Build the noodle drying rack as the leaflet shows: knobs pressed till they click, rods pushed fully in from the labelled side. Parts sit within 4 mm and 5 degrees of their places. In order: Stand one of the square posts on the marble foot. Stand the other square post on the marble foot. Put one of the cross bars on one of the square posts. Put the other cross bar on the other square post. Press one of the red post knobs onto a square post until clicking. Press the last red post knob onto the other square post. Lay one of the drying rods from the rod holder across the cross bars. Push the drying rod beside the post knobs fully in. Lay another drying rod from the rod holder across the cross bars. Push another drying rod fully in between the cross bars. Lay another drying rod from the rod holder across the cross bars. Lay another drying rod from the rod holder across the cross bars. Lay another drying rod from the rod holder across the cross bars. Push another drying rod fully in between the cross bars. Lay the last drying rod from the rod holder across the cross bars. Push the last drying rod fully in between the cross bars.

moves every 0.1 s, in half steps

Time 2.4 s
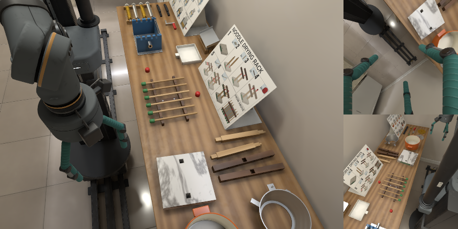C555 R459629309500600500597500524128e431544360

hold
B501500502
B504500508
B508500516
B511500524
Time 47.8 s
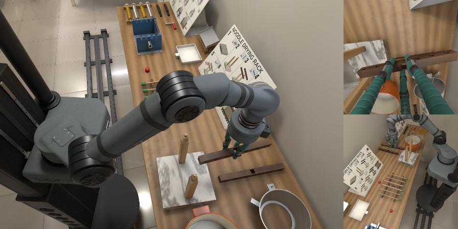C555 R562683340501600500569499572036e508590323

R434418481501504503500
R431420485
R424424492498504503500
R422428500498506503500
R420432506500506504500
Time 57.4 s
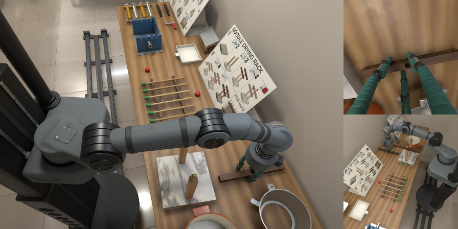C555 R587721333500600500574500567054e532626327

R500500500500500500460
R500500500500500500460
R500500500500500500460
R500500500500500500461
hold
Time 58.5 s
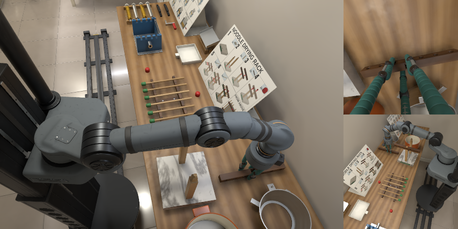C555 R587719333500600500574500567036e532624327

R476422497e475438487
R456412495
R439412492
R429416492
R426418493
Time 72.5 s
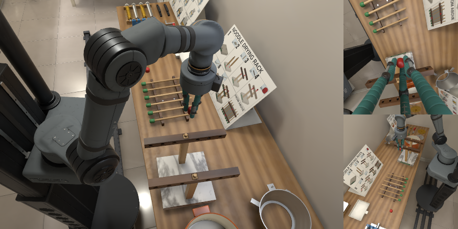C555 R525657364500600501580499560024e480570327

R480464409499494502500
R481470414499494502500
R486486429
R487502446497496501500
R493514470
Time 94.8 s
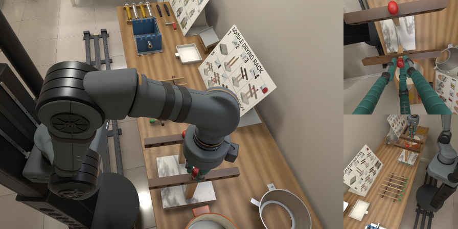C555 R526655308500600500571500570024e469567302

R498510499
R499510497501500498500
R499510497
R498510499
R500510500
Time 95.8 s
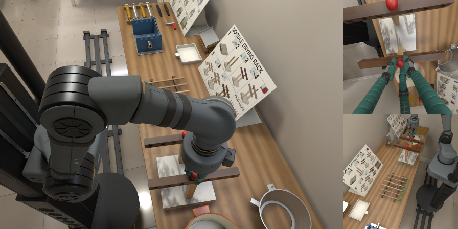C555 R526661307501600501571499570024e469568301

R500510500
R500508500
R498510499
hold
R501500498500500500500
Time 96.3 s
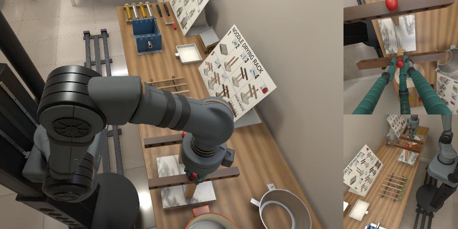C555 R526661308501600501571498570024e469568301

hold
R501500498499500502500
hold
hold
hold
R498500499497500501522
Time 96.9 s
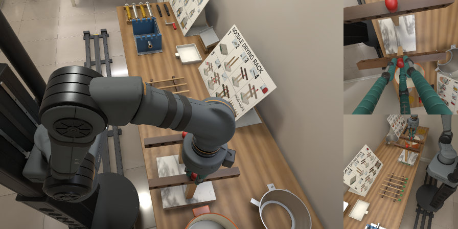C555 R526661307501600502571498570024e469568301

hold
hold
hold
hold
hold
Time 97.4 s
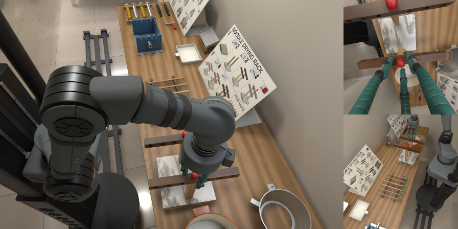C555 R526661307501600501571499570046e469568301

hold
hold
R500478500
R500456500
R500448500
R500452500
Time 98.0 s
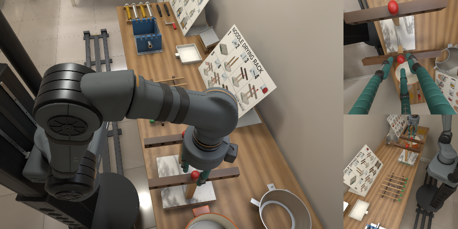C555 R526653307501600501571499570046e467567301

R500462500
R500476500
R500488500
hold
hold
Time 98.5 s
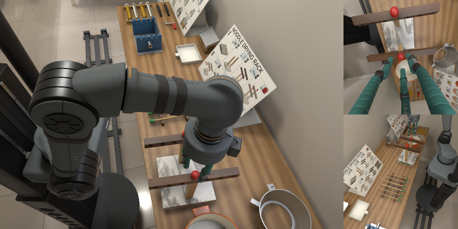C555 R526647307501600501571499570046e467566301

hold
B499504503
B495516512
B491531522
B489542530
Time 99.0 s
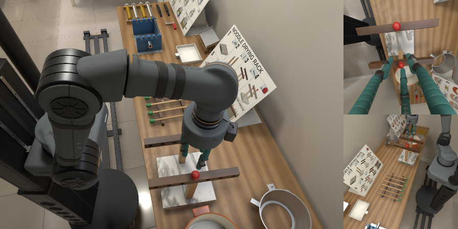C555 R524647321501600501568499573046e466567310

B489545532
R499500502500500500500 B491540528
B495527519
B499511508
hold
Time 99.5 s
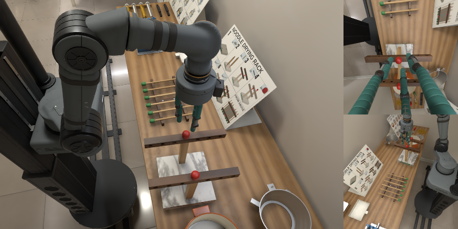C555 R521647346501600500562499578046e464566333

hold
hold
hold
hold
hold
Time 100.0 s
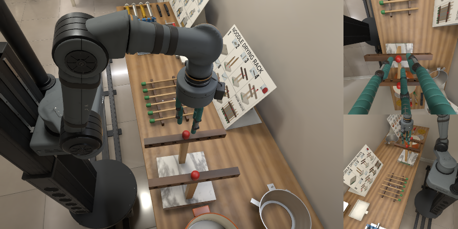C555 R522647345500600501562499578046e464566332

hold
hold
R498500503500500500492
R487504520500498500500
R474510540500496500500
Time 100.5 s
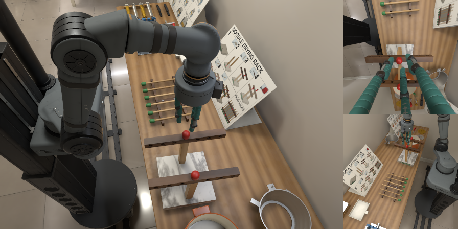C555 R520648348501600501562499579039e463566332

R458520561500494500500
R452532571500490500500
R454550568500488500500
R458564561500486500500
R460572558499486502500
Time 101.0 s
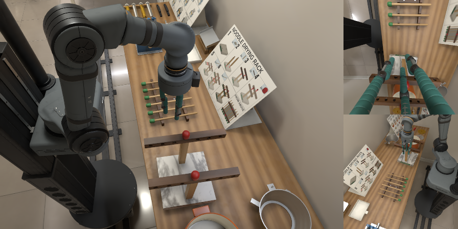C555 R508661366501600500553500585038e460565337

R460576555502486501500
R461578553502486501500
R460576551502486501500
R460576551502486501500
R459578550503486499500
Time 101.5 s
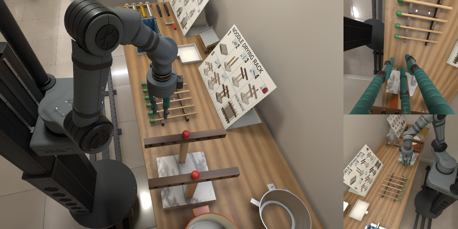C555 R498680379500600500543501590038e466568349

R458580547501486498500
R459580545500486500500
R464576541502486501500
R469572533502488501500e510542554
R479564522
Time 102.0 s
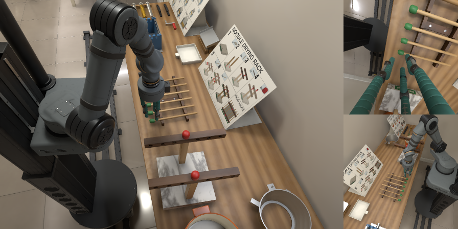C555 R487704391500600499530501595038e472577367

R488552511503496499500
R496538507
R499526502
R500512500
R500504500
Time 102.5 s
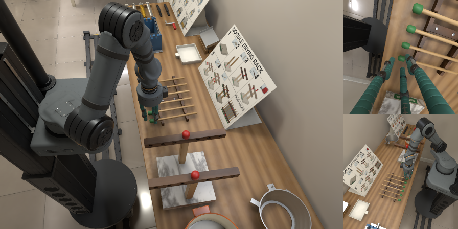C555 R486711392500600500529500596038e474583373

hold
hold
hold
R505510503500498500500e513504518
R510522506500496500500
R507530507
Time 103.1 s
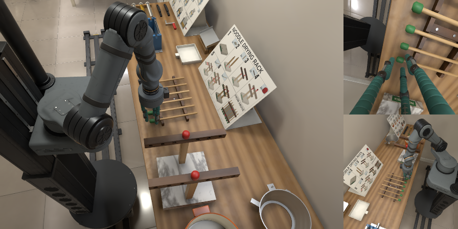C555 R488715393500600500527500596038e477584376

R503532502
R502524501
R500516500
hold
R500502500
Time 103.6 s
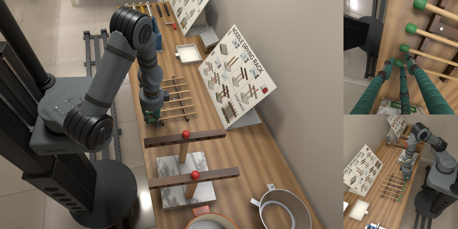C555 R488720393500600500527500596038e479589379

hold
R500500500500500500462
hold
hold
hold
hold
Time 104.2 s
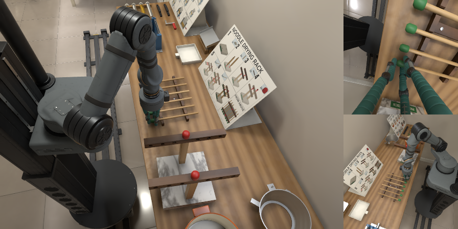C555 R488720393500600500527500596024e479589379

hold
hold
hold
R500474500
R502448501500502500500
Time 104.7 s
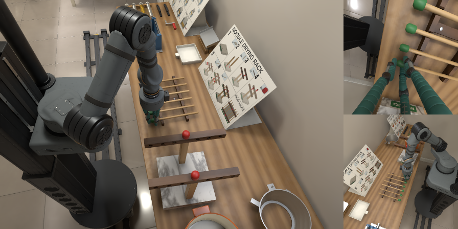C555 R488719393500600500527500596023e478587378

R507436507500514500500
R514434516499524502500
R518440521499532502500
R520450525499536502500
R520456525500536500500
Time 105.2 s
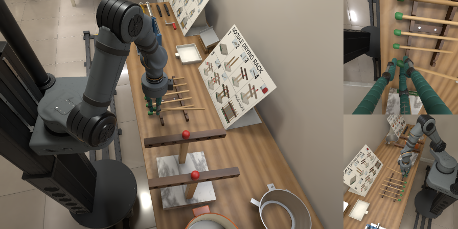C555 R492701398499600500549500587023e475577371

R520456525500536500500
R521458523500536500500
R523462524498536499500
R523464524498536499500
R524464522500536500500
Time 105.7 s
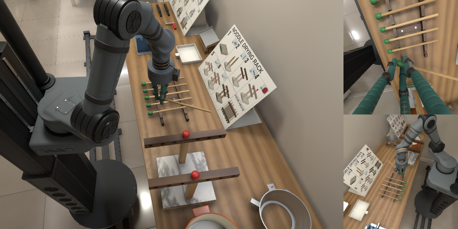C555 R498690404500600500575500566023e474574370

R525466523500534500500
R525470523500534500500
R525472523500536500500
R526470522500536500500
R525470521500536500500
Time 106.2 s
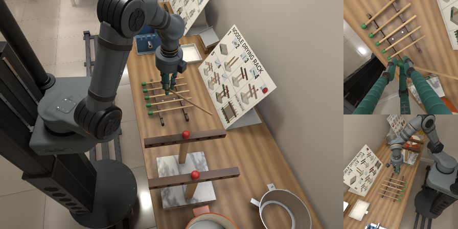C555 R505681410499600501593501537023e476573371

R526472519500534500500
R527474517500534500500
R526474512500536500500
R526476505498536499500
R524476499498534499500
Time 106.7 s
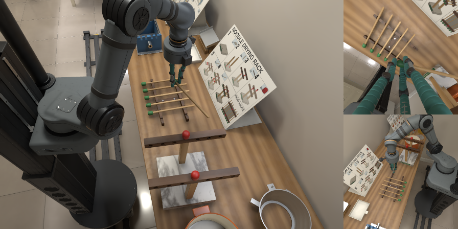C555 R512673414499600501600501503023e479573372

R524478492500534500500
R526480486500536500500
R522482484500534500500
R521482482500530500500
R518486479500524500500
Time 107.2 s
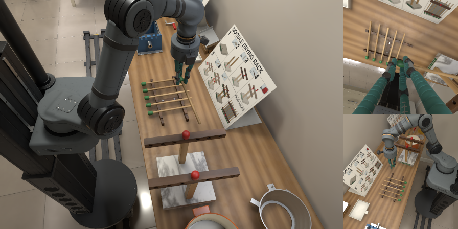C555 R518668410499600501596501471023e480572370

R516490472500518500500
R511494472498510499500
R506498475498504499500
R501500487
hold
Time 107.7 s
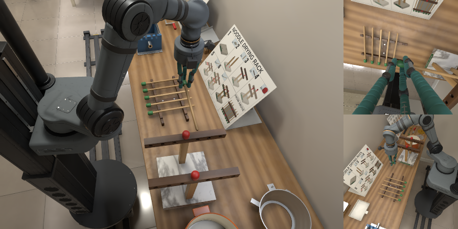C555 R521666404500600501593501463023e480571366

R500500500
hold
hold
R504500498502504501500
R506500494503506499500
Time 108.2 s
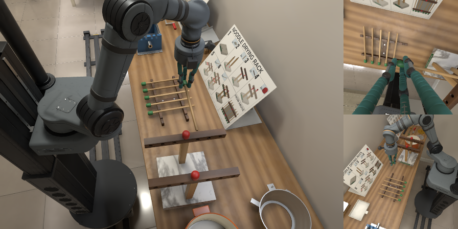C555 R521666404500600501592501462023e480572366

R506500487503506499500
R505500482
R505500477
R506500473
R503500473
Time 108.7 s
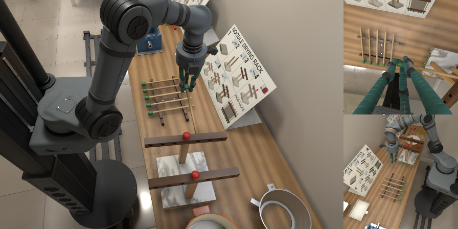C555 R523666398500600503591501459023e480571362

R502500478
R501500487
hold
hold
hold
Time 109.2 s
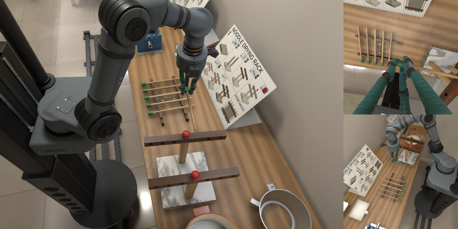C555 R523666395500600503591501459023e479570360

R505500482
R507500459
R508500443
R509500437
R509502437
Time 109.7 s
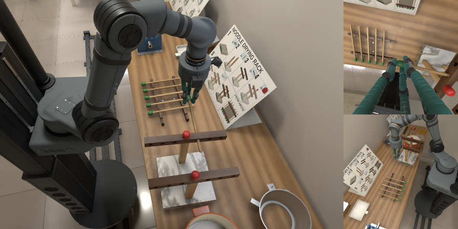C555 R525666383500600503591501460023e478569354

R510502440e498504463
R510500447
R508500455
R505500470
R502500482
